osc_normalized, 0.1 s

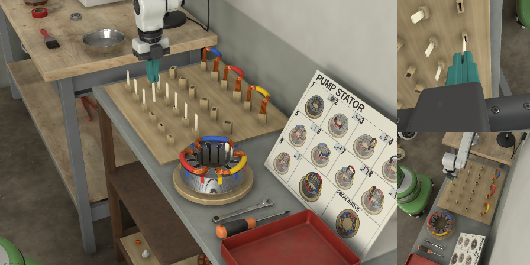R 589 -73 175, 0 0 -100, -100 8 0, 2. Base. Camera -131 -1470 1007, 44 71 -55, 84 -54 -1

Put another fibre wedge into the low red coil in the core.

[-0.019, -0.165, 0.029, -0.001, -0.001, 0.085, 1.00, 0.000, 0.000, 0.000]
